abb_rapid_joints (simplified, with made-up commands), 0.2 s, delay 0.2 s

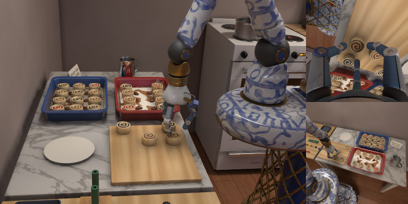R joints -11 24 3 131 -3 26 22, 390 78 79, -1 -1 -100, 100 -9 -1, 55, tips 0 -35 146, 31 18 147, -31 18 146. Torso joints 551. Base. Camera 626 1088 631, -14 -90 -41, -99 14 5
MoveAbsJ [-10.6,23.6,3.1,130.6,-3.4,26.4,21.7], v10, fine, tool0;
g_MoveTo 54.9;
Set_thumb [0.0,-35.5,146.2];
Set_index [30.8,17.7,146.6];
Set_middle [-30.6,17.9,146.5];
Set_torso [551.5];
Set_base [0.0,0.0,0.0];

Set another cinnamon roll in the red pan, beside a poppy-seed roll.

MoveAbsJ [-11.1,29.7,2.5,130.9,-3.7,19.5,21.8], v150, fine, tool0;
g_MoveTo 62.0;
Set_thumb [0.0,-38.8,146.2];
Set_index [33.6,19.5,146.6];
Set_middle [-34.2,19.7,146.4];
Set_base [0.2,0.0,0.0];
